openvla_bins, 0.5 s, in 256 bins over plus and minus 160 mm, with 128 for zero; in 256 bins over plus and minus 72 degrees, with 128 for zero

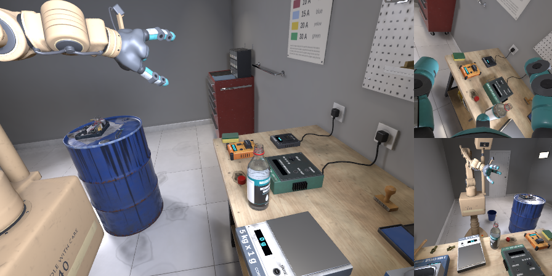R -140 -220 569, 59 -6 81, 79 28 -55, 116, tips 0 -71 123, 58 34 124, -58 34 124. Camera 571, -10 -89 -45

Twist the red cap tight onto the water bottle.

196 195 178 80 134 125 227 128 134 127 123 125 128 133 125 128
